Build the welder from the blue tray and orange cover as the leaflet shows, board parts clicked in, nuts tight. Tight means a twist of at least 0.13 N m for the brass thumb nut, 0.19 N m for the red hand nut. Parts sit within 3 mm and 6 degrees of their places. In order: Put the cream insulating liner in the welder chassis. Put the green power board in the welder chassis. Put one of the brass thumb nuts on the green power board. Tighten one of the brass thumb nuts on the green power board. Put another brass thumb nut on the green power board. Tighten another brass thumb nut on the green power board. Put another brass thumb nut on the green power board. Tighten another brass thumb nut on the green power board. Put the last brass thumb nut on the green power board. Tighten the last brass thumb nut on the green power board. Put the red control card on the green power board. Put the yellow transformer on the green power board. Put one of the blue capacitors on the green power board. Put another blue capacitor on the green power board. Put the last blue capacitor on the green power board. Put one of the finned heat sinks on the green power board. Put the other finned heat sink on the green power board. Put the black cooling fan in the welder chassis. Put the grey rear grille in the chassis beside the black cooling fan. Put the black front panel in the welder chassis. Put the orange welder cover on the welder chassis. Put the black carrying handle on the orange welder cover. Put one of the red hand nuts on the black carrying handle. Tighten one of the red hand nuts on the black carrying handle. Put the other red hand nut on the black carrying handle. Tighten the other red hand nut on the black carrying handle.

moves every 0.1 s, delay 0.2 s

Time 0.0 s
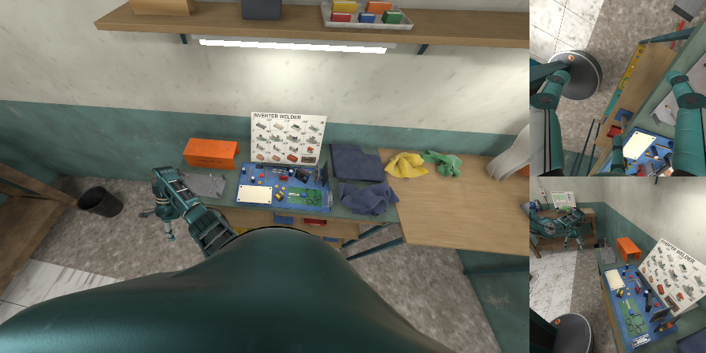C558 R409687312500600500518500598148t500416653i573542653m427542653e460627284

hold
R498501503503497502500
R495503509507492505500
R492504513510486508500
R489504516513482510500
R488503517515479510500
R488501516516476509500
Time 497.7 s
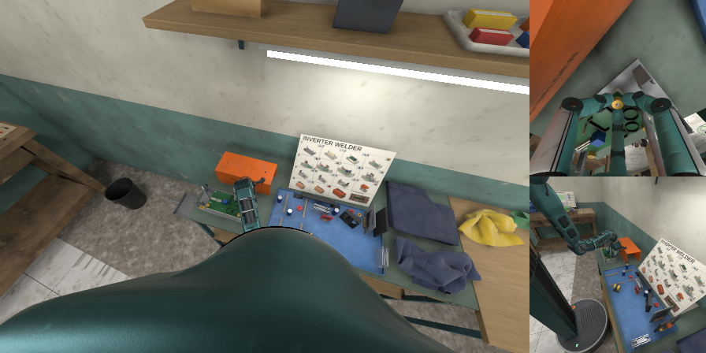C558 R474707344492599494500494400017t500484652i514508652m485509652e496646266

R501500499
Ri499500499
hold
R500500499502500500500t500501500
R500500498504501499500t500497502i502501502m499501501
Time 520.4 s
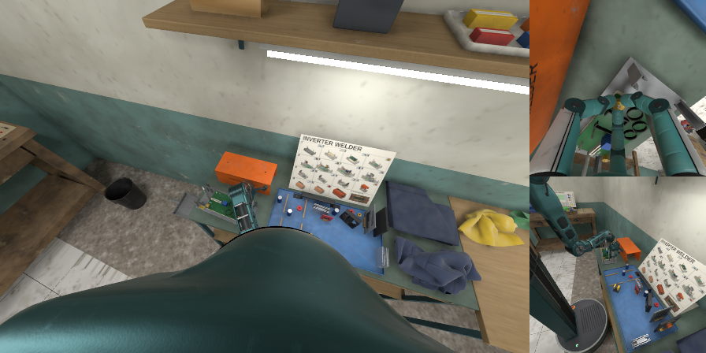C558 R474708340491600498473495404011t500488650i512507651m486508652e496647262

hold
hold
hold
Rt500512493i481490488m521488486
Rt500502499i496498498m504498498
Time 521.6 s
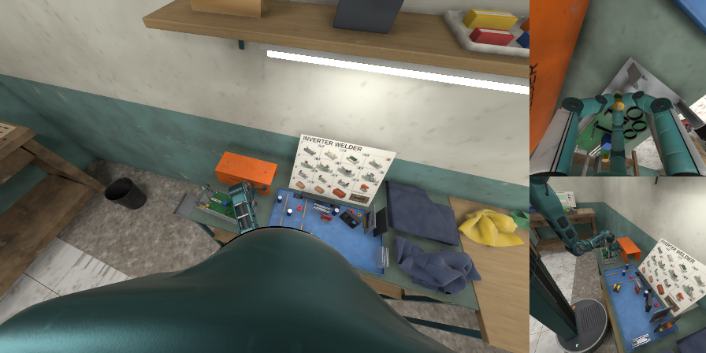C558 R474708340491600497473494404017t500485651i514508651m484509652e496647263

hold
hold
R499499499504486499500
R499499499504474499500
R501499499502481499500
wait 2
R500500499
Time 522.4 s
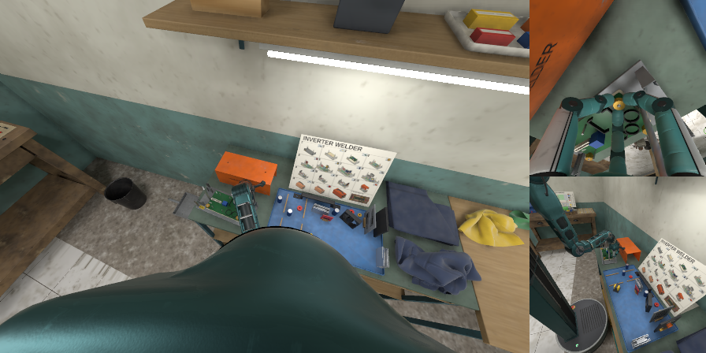C558 R474707340493600497497496400018t500485651i515509651m484509651e497647261

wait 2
Rt500499499i501501500m499501500
hold
Rt500499500
Rt500498501i502501501
Rt500496502i502501502m499501501
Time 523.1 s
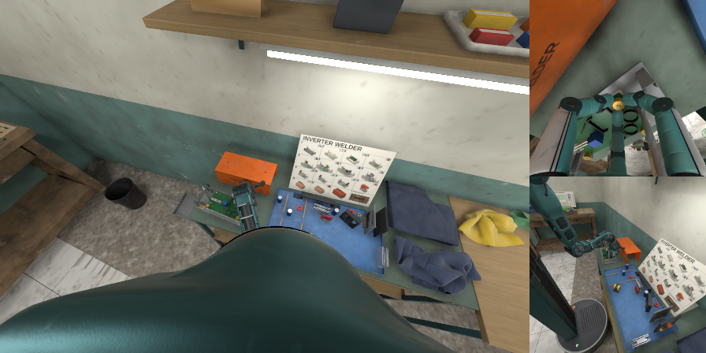C558 R474707341493600497498497400018t500484650i515509650m483510652e497648261

Rt500496502i503502502
hold
R500498499t500498501
R501484498
R505471497501501500500
R514475496502508500500
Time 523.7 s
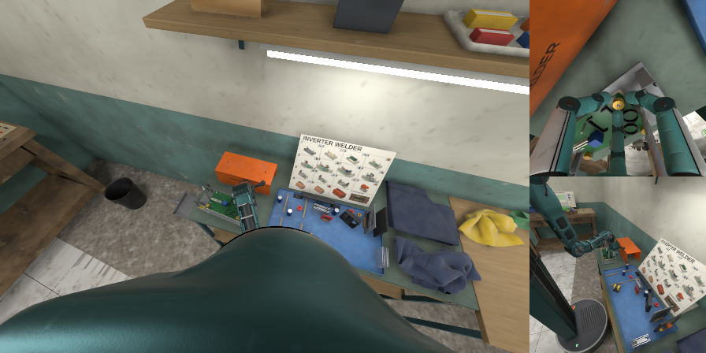C558 R475706340493600497498497400026t500479652i518511652m481511653e497648261

R524486495501515499500
R530493494501518499500
R532495494501518499500
R533496494501518498500
R532495494501518498500
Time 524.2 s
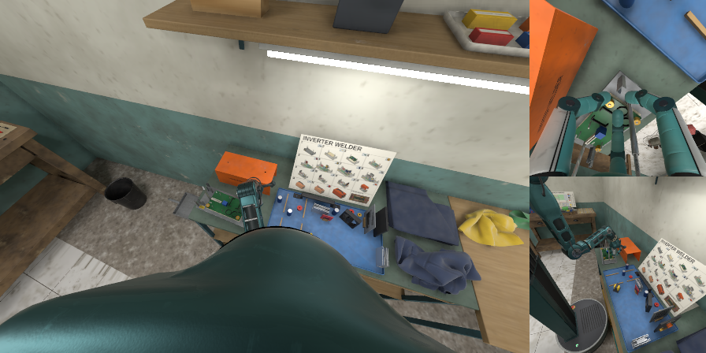C558 R486697338494600501476500403026t500479652i519511653m481511653e499648257

R532496493501519499500
R532496494501519499500
R532496493501518499500
R532495493502518499500
R532495494502518500500
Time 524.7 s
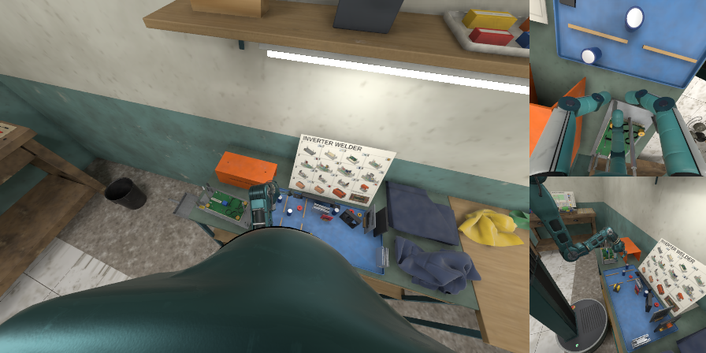C558 R504694335496600506444502417026t500479652i519511653m481511653e501649253

R532496494501518500500
R533496493501519500500
R532495494502518500500
R532495494502518500500
R532496494502518500500
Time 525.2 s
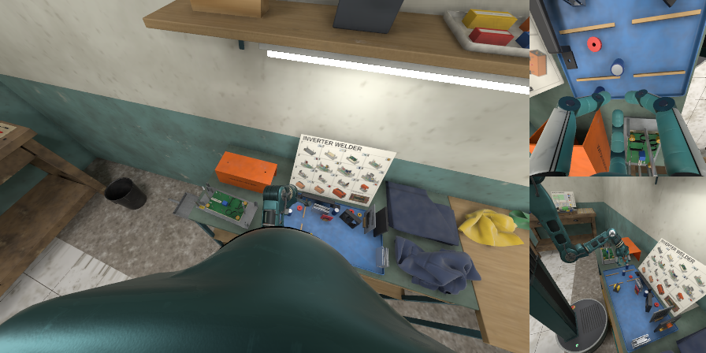C558 R522692331498599510419504442026t500479652i519511653m481511653e503649251

R532496493502518500500
R532495493502519501500
R532495493502519501500
R532496494502518501500
R532496494502518501500
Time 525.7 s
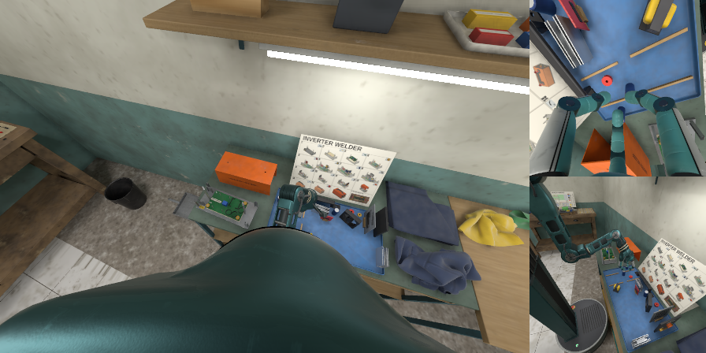C558 R538689329500599514405504471026t500479652i519511653m481511653e505649253

R532496493502518501500
R532495493503518501500
R532495493503518502500
R532495494503518502500
R533496494502518502500
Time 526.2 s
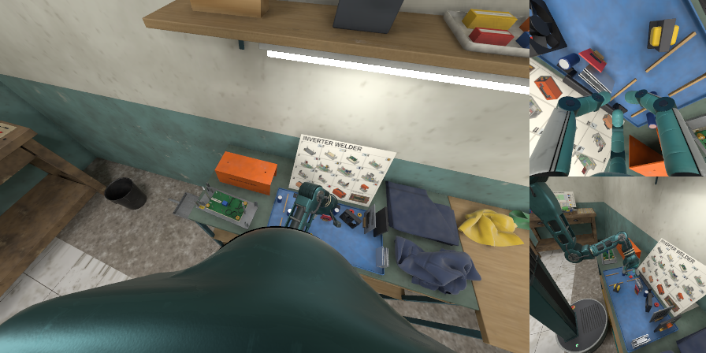C558 R558687325503598519400501509026t500479652i519511653m481511653e509648258

R533496494502518502500
R532495493503518503500
R531495493503518503500
R532495493503518502500
R532495494503518502500
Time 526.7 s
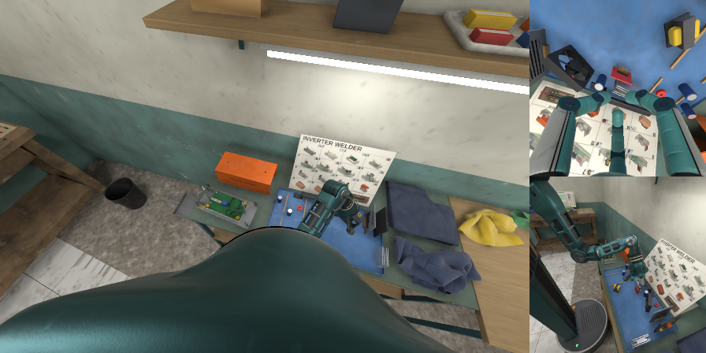C558 R576684321505597523410494542026t500479652i519511653m481511653e517646265

R532496494503517503500
R532496494503517504500
R532495493504518504500
R532495493504518503500
R532495493503518503500
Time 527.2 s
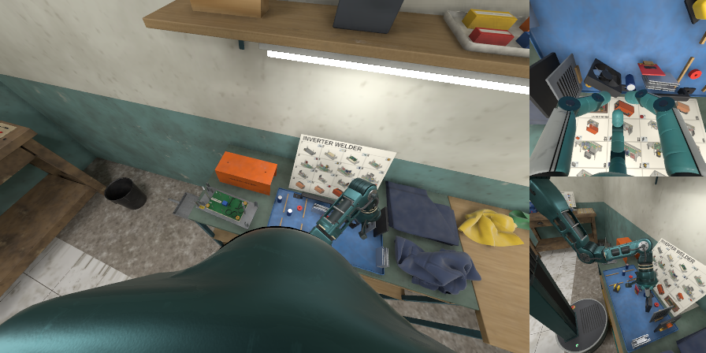C558 R594682318507596527429486569026t500479652i519511653m481511653e529641270

R532495494504517504500
R532495494504517505500
R532495493504517504500
R530496493504517504500
R522502495503513503500
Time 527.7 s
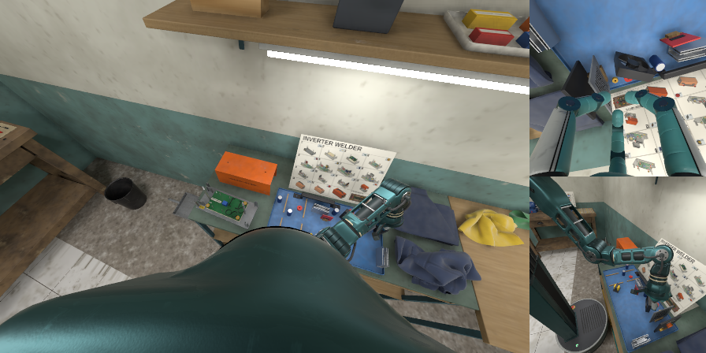C558 R610679315509595531455476586026t500479652i519511653m481511653e544632274

R513506497501507502500
R505505500
R501501500500501500500
hold
hold
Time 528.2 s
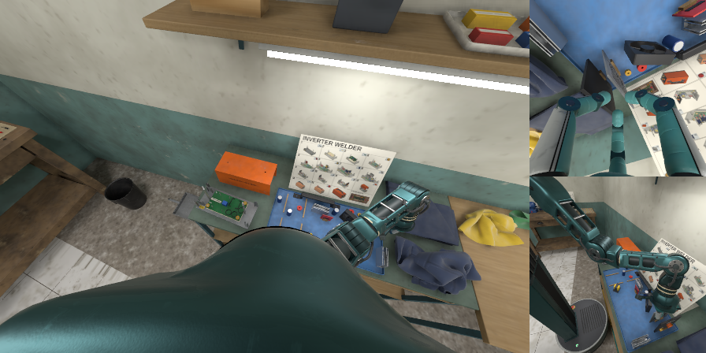C558 R620681313510594533474471592026t500479652i519511653m481511653e553625276

hold
R499511503499500498500
R497522505499500497500
R497523504499500498500
R499518501
R500510500500501499500
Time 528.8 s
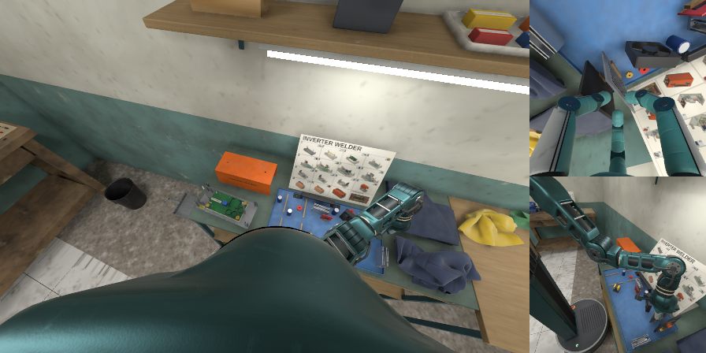C558 R620684314512594532474472592026t500479652i519511653m481511653e552626276

hold
hold
Rt500503500i497499500m503499500
Rt500505500i496497500m504497500
Rt500505500
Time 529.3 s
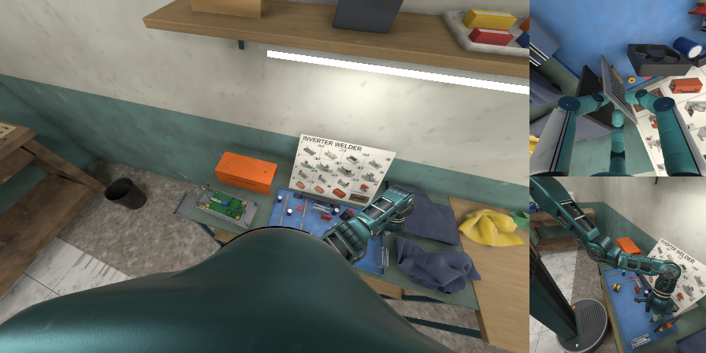C558 R620690315514594532474472593026t500479652i519511653m481511653e552626277

Rt500505500i495497500m505497500
Rt500505500i495497500m505497500
Rt500505500i495497500m505497500
Rt500505500i495497500m505497500
Rt500505500i497498500m505497500
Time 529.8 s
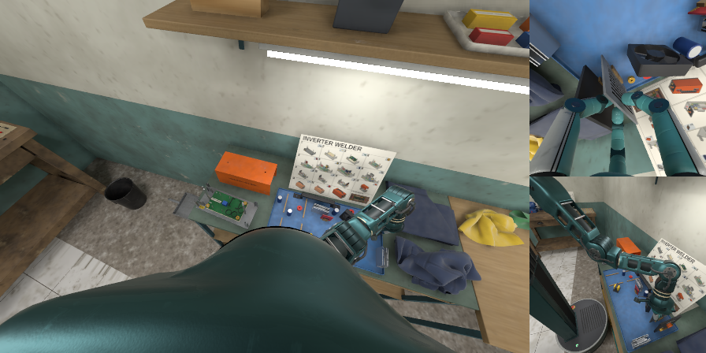C558 R620690315514594532474473593013t500486652i513507653m487507653e552626277

Rt500505499i499500499m501499499
Rt500506500
Rt500507496i488493494m510494494
Rt500519488i472484481m525485482
Rt500528478i461478465m536479467
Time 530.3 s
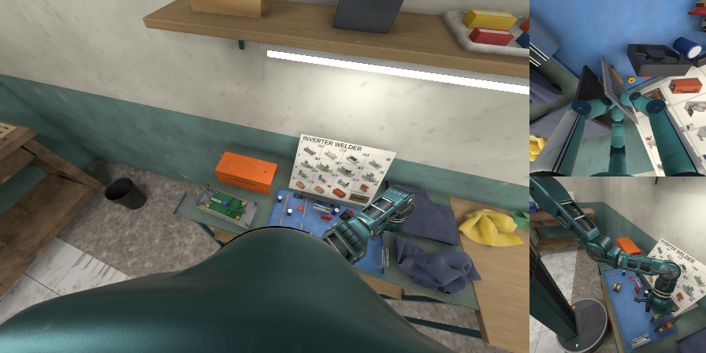C558 R620690315514594532474473593005t500492653i512507653m491505653e552626277

Rt500530476i460477460m537479463
hold
hold
hold
hold
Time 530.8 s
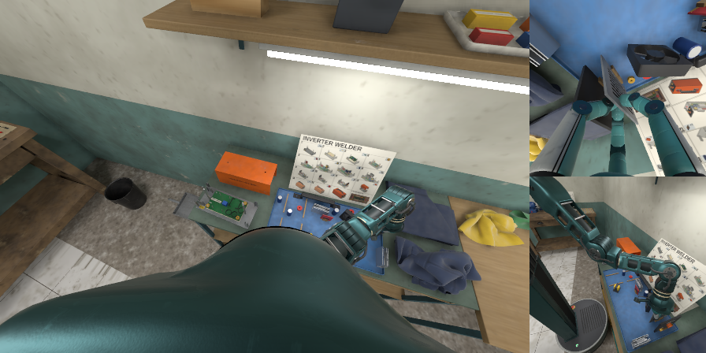C558 R620690315514594532474472593000t500494651i510506653m495503651e552626277

R501499494501500502500
R502498488501500504500
R500498486501500503500
R497499485
R495500485
R495500486
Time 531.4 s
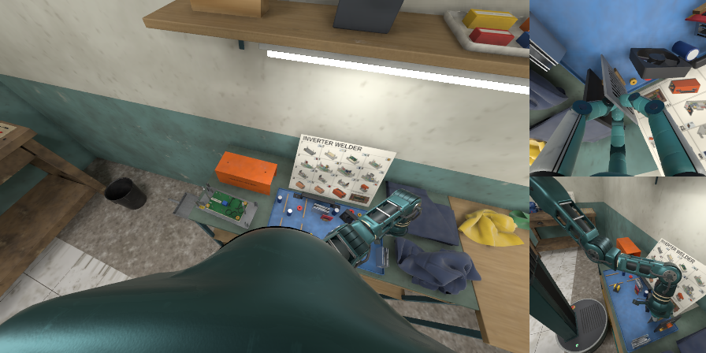C558 R620690311510594533475470592000t500494651i510506652m495503651e553626274

R495500485
R496500485
R497500487
R496500488
R498501493
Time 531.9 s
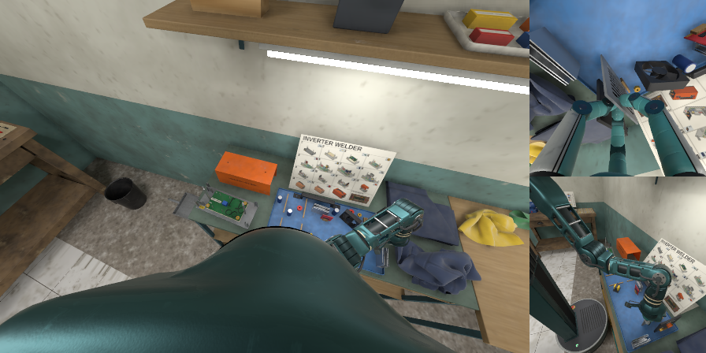C558 R618690302510594533475470592000t500494651i510506652m495503651e549631269

R499502498
hold
hold
hold
hold
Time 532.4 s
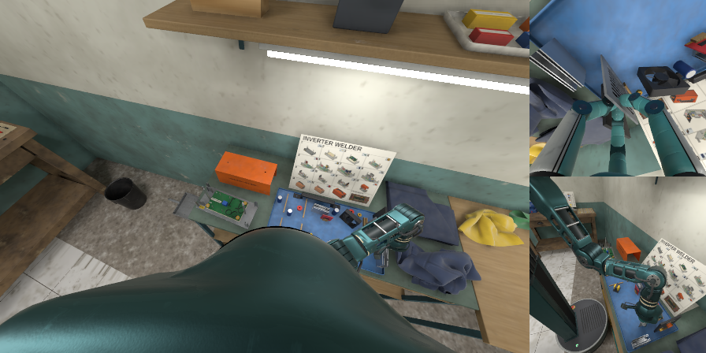C558 R616690299510594533475470592000t500494651i510506652m495503651e547633267

hold
Rt500526480i463479466m532481469
Rt500512490i478487483m518490485
Rt500494499i498499497m497502499
Rt500488502i506504500m489506502
Rt500488502i507504500m488507502
Rt500490503i507504501m488507503
R500500500t500497500i503502500m496503501
Rm500500501
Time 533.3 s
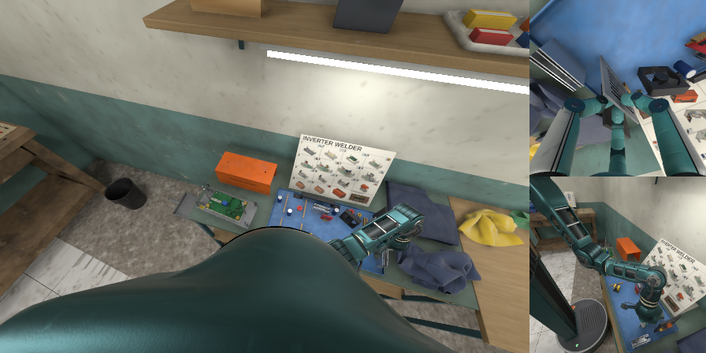C558 R616690299510594533475470592015t500484652i514508652m487507652e547633267

Rt500502500i499499500m502499500
Rt500501500
hold
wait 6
R500486501
R500473502499498500500t500499500i501501500m499500500
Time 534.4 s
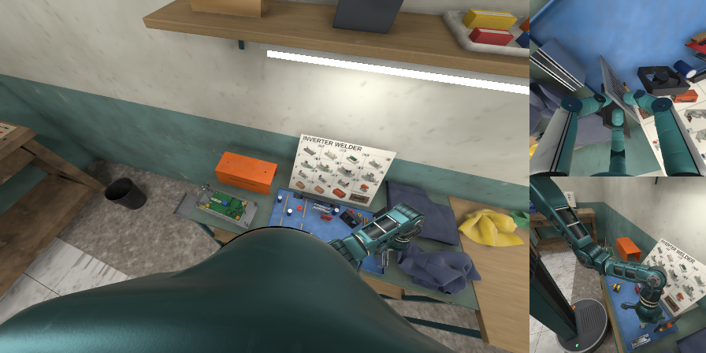C558 R617690299510594533475470592021t500482652i516509652m484509653e547633267

R500477506497493499500
R500489510495487497500t500499500
R500494513494484496500
R500495514494484496500
R500495514494484497500
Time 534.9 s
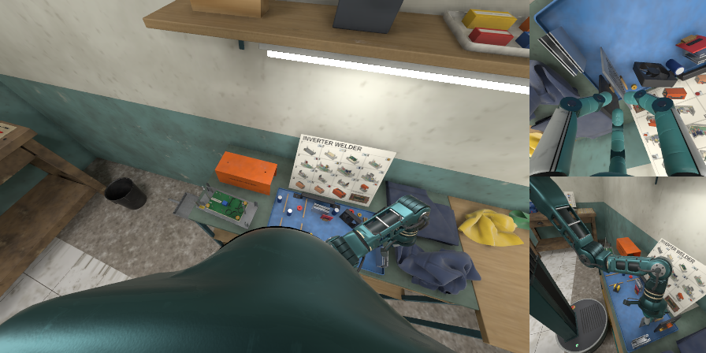C558 R616682302509595530465475590023t500481652i517510652m483510653e548632269

R500495514494484497500
R500495513494484497500
R500495513494484498500
R501495513495484498500
R500495514495484498500
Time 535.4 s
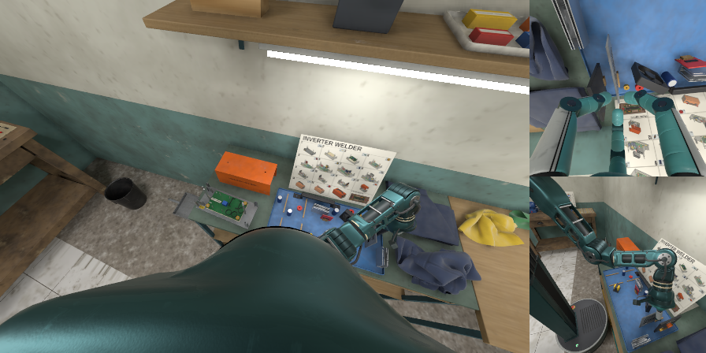C558 R616679309507597521437488577023t500480652i517510652m483510653e547631274

R500495514495484498500
R500495514495484498500
R500495513495484499500
R500495513495483499500
R500495514495483500500
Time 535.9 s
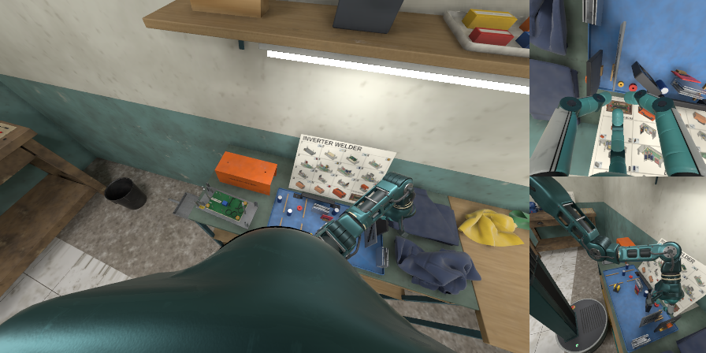C558 R616677316505599514418496557023t500480652i517510653m483510653e547628279

R500495513495484500500
R500494513495484500500
R500495514495484500500
R501495514496483500500
R500496512496484501500
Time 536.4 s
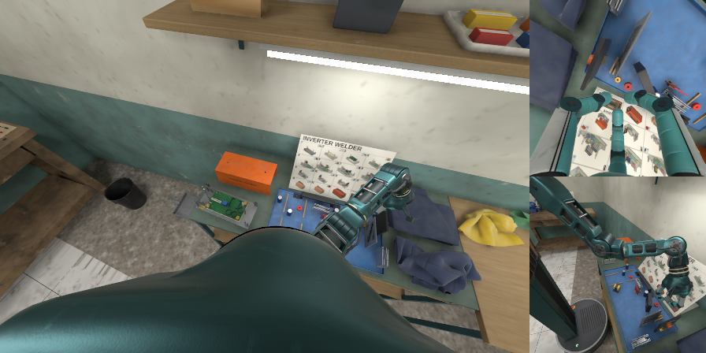C558 R616674323502600504403501526023t500480652i517510653m483510653e548625283

R500497508498491501500
R500498503
R499500500500500500500
hold
hold
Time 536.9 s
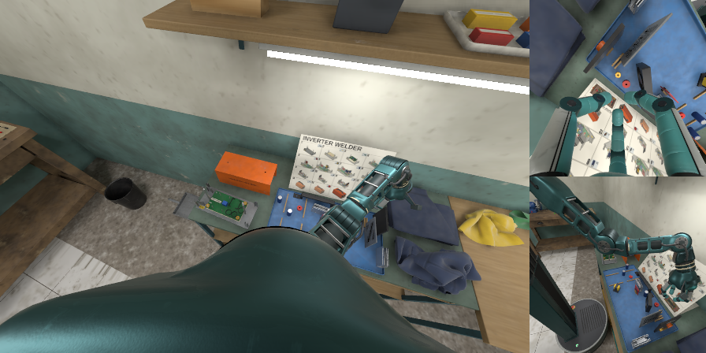C558 R617672328501600499400501505023t500480652i517510653m483510653e549622286

R500504500e500504499
R500510500e500511499
R500517499e500518499
R500522500e500521499
R500526500e500522500
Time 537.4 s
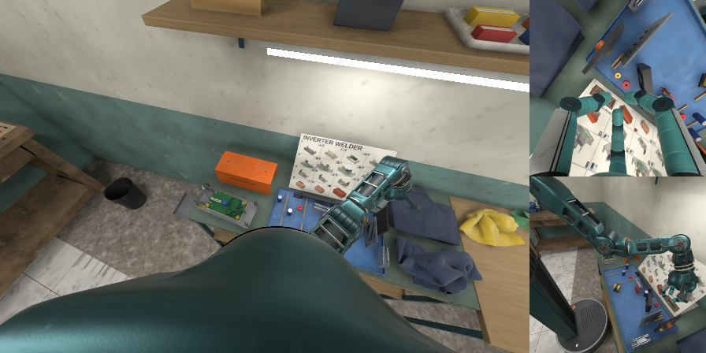C558 R616672328501600499400501505023t500480652i517510653m483510653e549622286

R500525500e500522500
R500523500e500522500
R500521500e500522500
R500521500e500522500
R500522500e500522500
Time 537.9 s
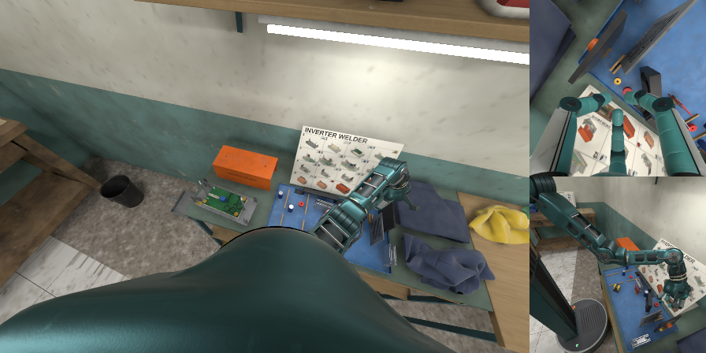C558 R616673328501600499400501505023t500480652i517510653m483510653e549622286

R500521500e500521500
R500519500e500520500
R500519500e500520500
R500519500e500521500
R500515500e500521500
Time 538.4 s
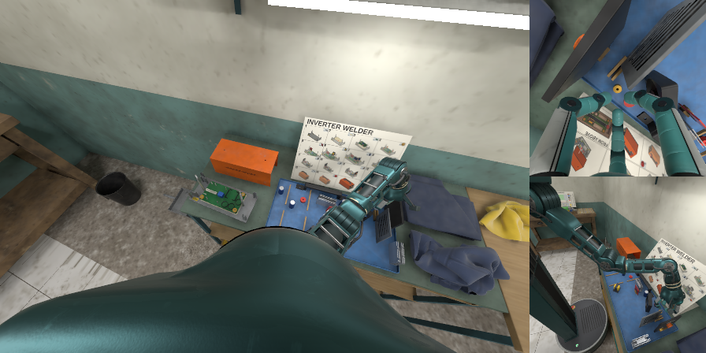C558 R616673328501600499400501505023t500480652i517510653m483510653e549622286

R500508500e500513500
hold
hold
hold
hold
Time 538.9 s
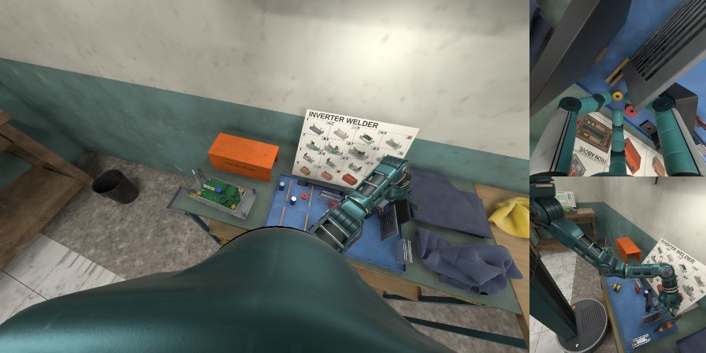C558 R616671328501600499400501505023t500480652i517510653m483510653e549622286

hold
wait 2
R500507500
R500514500
R500515500
R500512500
